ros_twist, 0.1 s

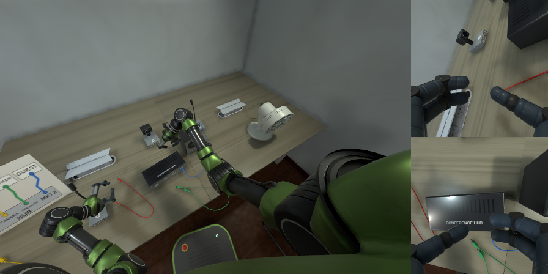R 618 51 960, 9 22 -97, 39 -90 -17, 26, tips 0 -22 129, 12 21 130, -12 21 131. L 501 395 889, 86 -37 -35, -47 -30 -83, 26, tips 0 22 130, 12 -21 131, -12 -21 131. Base. Camera 107 -20 1630, 60 -18 -78, -28 -96 0

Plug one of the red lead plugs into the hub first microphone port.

right_twist: {linear: {x: 0.000, y: 0.000, z: 0.000}, angular: {x: 0.00, y: 0.00, z: 0.00}}
right_gripper: {position: 0.027}
right_thumb: {thumb_x: 0.000, thumb_y: 0.000, thumb_z: 0.000}
right_index: {index_x: 0.000, index_y: 0.000, index_z: 0.000}
right_middle: {middle_x: 0.000, middle_y: 0.000, middle_z: 0.000}
left_twist: {linear: {x: 0.132, y: 0.016, z: -0.090}, angular: {x: 1.24, y: 0.60, z: -0.72}}
left_gripper: {position: 0.026}
left_thumb: {thumb_x: 0.000, thumb_y: 0.000, thumb_z: 0.000}
left_index: {index_x: 0.000, index_y: 0.000, index_z: 0.000}
left_middle: {middle_x: 0.000, middle_y: 0.000, middle_z: 0.000}
cmd_vel: {linear: {x: 0.000, y: 0.000}, angular: {z: 0.00}}
